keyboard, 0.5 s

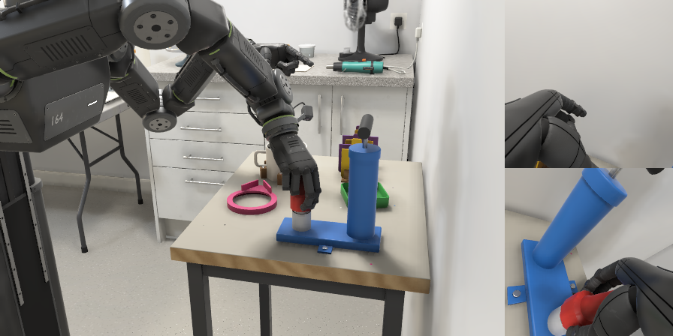R 75 369 802, -1 100 -1, 43 0 -90, 32, tips 14 14 104, 21 59 106, 5 58 105, -8 34 53, -18 33 48. L 73 187 1071, 38 43 -82, -93 22 -31, 61, tips 13 11 103, 13 -89 104, 5 -36 63, -8 -34 56, -18 -33 51. Base. Camera 1292, -1 36 93, 100 3 0

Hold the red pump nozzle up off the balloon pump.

R> d3 w1 q50 x15 ring 0 0 -2 little 0 1 -2
